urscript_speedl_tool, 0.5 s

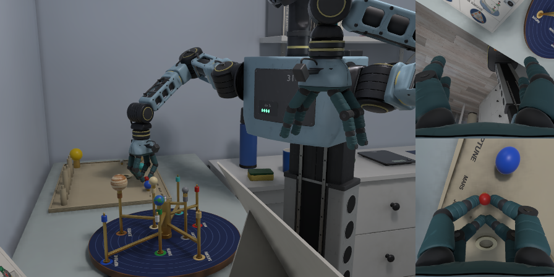R -225 411 1315, 0 100 0, -71 0 -70, 11, tips 18 -13 130, 19 14 131, -19 6 131, -19 -4 131. L 204 141 699, 0 100 0, -70 0 71, 112, tips 19 66 131, 19 -66 131, -19 -66 131, -19 66 131. Base. Camera 448, 0 21 98, 100 0 0

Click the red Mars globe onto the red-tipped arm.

speedl(in_tool([0.108, 0.111, -0.120, 0.00, 0.00, -0.49]), a=5) # right
rq_move(255) # right
set_thumb([0.000, 0.002, 0.000]) # right
set_index([0.000, 0.000, 0.000]) # right
set_middle([0.000, 0.000, 0.000]) # right
set_ring([0.000, 0.000, 0.000]) # right
speedl(in_tool([-0.001, 0.000, 0.000, 0.00, 0.00, 0.00]), a=5) # left
rq_move(0) # left
set_thumb([0.000, 0.000, 0.000]) # left
set_index([0.000, 0.000, 0.000]) # left
set_middle([0.000, 0.000, 0.000]) # left
set_ring([0.000, 0.000, 0.000]) # left
set_base([0.000, 0.000, 0.000])
